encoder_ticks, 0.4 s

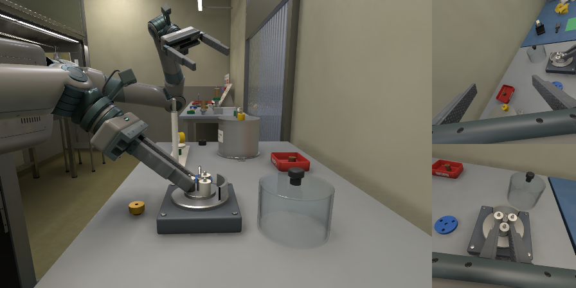R joints 85 41 -90 128 -144 75 77, 657 -99 916, 74 23 -63, 30 -95 0, 20. L joints 66 52 -19 132 -111 90 10, 600 262 1172, 81 -38 -44, -56 -74 -37, 128. Torso joints 598. Base. Camera 822 -513 1088, -25 94 -22, 97 25 0
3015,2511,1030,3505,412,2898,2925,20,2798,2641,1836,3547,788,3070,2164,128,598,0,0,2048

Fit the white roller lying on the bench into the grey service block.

3016,2509,1030,3503,415,2898,2923,36,2798,2642,1836,3547,788,3070,2164,128,598,0,0,2048
